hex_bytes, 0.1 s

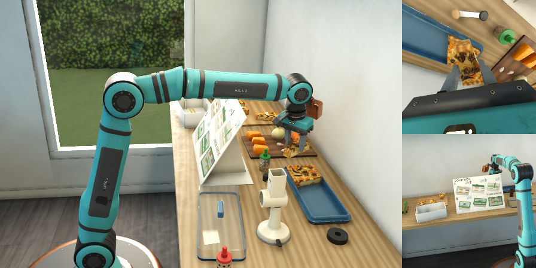R 340 618 1213, 12 98 13, -72 -1 70, 44. Base. Camera 761, 0 43 90, 100 -1 0

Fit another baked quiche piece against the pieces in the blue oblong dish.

80D6FA8C18448009899E5800800800
